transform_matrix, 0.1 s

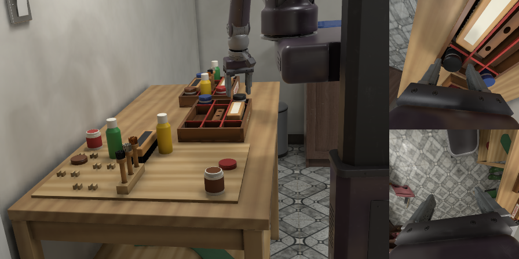R 313 -159 353, 0 0 -100, 0 100 0, 94. L 510 316 84, 14 4 -99, -28 96 0, 60. Base. Camera -994 297 480, 94 11 -33, 9 -99 -8
right matrix: -1.000 0.000 -0.003 0.313 0.000 1.000 -0.001 -0.159 0.003 -0.001 -1.000 0.353; gripper: 0.094
left matrix: -0.950 -0.281 0.139 0.510 -0.277 0.960 0.044 0.316 -0.146 0.004 -0.989 0.084; gripper: 0.060
base: 0.000 0.000 0.000

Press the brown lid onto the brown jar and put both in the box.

right matrix: -1.000 0.000 -0.001 0.312 0.000 1.000 0.000 -0.159 0.001 0.000 -1.000 0.354
left matrix: -0.916 -0.376 0.138 0.492 -0.372 0.927 0.052 0.335 -0.148 -0.004 -0.989 0.105
